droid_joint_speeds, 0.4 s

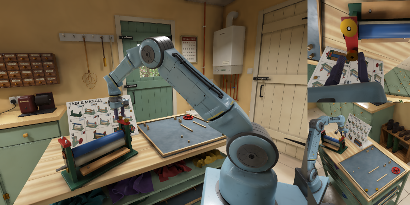R joints 3 40 -17 77 -10 78 -35, 638 -130 1060, 0 0 -100, 14 99 0, 34. Torso joints 552. Base. Camera 144 460 1291, 41 -89 -21, -91 -41 -6

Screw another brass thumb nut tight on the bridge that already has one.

[0.09, 0.07, 0.01, -0.14, -0.03, 0.09, -0.09, 0.52, 0.000, 0.000, 0.000, 0.000]
